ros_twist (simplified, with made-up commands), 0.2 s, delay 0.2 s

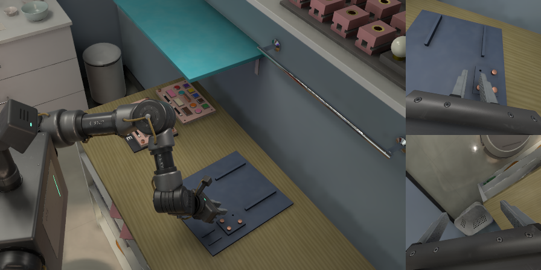R 416 -452 257, 0 0 -100, 0 100 0, 110. L 611 103 62, 66 32 -68, 44 -90 0, 25. Base. Camera 421 -803 1289, 10 71 -69, 99 -14 0

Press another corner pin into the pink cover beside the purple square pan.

right_twist: {linear: {x: 0.000, y: 0.000, z: 0.000}, angular: {x: 0.00, y: 0.00, z: 0.00}}
right_gripper: {position: 0.110}
left_twist: {linear: {x: 0.002, y: -0.009, z: -0.003}, angular: {x: 0.01, y: 0.00, z: 0.01}}
left_gripper: {position: 0.025}
cmd_vel: {linear: {x: 0.000, y: 0.000}, angular: {z: 0.00}}
